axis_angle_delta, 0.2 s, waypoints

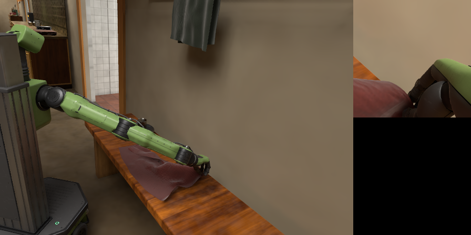R 185 -855 69, 21 -22 -95, 78 -54 30, 0, tips 17 39 124, 21 54 126, 4 53 126, -13 47 122. Camera -913 -887 796, 92 15 -37, 19 -98 7

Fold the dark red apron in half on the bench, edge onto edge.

position: 1.6 -1.3 -1.4; rotation: -0.82 -0.17 -0.54 6.4; gripper: 0.0; thumb: -0.1 0.8 -0.2; index: -0.1 -0.7 -0.3; middle: 0.0 -0.4 -0.2; ring: 0.0 0.0 0.0
